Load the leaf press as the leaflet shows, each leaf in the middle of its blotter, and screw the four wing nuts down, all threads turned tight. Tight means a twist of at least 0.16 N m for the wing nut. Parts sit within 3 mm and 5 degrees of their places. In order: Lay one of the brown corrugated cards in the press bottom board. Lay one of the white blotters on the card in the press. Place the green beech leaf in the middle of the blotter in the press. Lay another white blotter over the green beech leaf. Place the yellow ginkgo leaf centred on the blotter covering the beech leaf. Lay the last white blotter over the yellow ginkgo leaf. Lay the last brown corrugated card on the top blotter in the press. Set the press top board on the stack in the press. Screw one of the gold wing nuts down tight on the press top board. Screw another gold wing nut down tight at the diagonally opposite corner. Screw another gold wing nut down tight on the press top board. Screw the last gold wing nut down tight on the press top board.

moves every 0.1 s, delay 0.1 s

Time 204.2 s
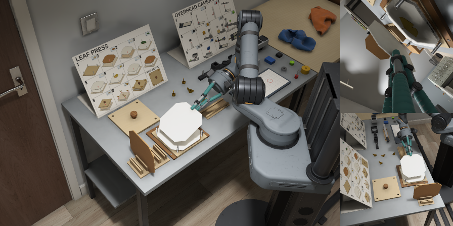C545 R528788537429537440529593524006e580700571

R496519497
R497514497
R498509498
R498506499500500500500
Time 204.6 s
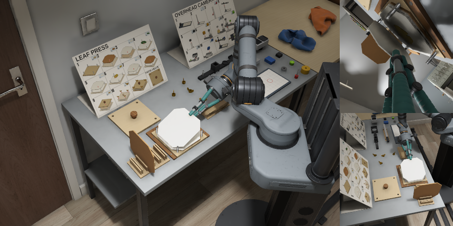C545 R526795536429537440529593524006e579708574

R499505499500500500519
hold
R500501500
hold
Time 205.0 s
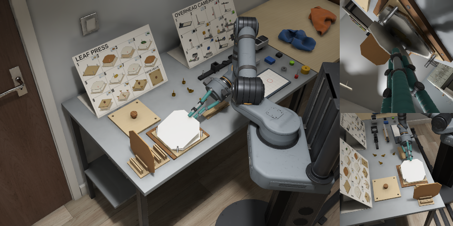C545 R526796536429537440529593524018e579710575

hold
hold
hold
R501502501502500498500
R502505502504500495500
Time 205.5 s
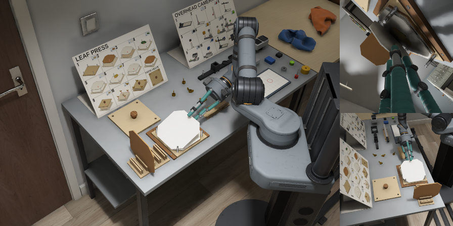C545 R526797536429538440529593524026e578709574

R502509502506500493500
R503513502508500491500
R503514502508500491500
R502513502508500491500
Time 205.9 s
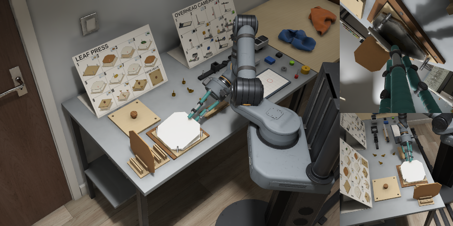C545 R527800537433549444538587531026e576705571

R501511502506500493500
R500508500504500495500
hold
R500501500501500499500
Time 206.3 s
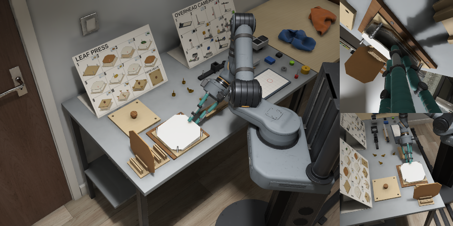C545 R528805537439561449547579539026e573701568

hold
hold
R504500504
R508499507
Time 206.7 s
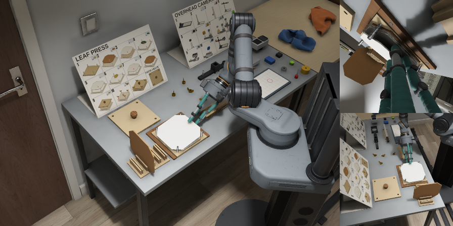C545 R528805537440561449547579539026e573701567

R509494507
R506488504
R499479498501500498500
R491472490504500496500
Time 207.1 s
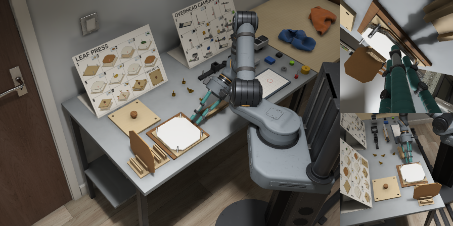C545 R531803540440561449547579539026e575699567

R480471478507500492500
R471474469508500490500
R466476465509500489500e459458426
R467477466509500488500e462466415
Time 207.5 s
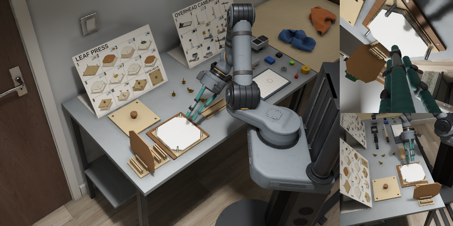C545 R521790530448574457557568547026e560676540

R468476466509500488500e470470413
R468476466510501489500e479475419
R468476467509501489500e487480425
R468476467509501489500
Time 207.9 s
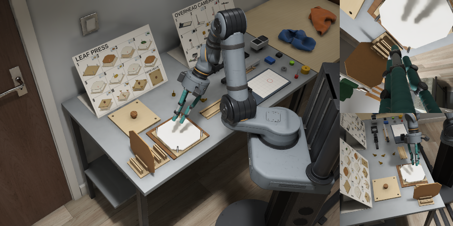C545 R507779516463587469568549555026e549665505

R467476467509501488500
R467475467509501488500
R467476467509501489500
R468478467510501489500
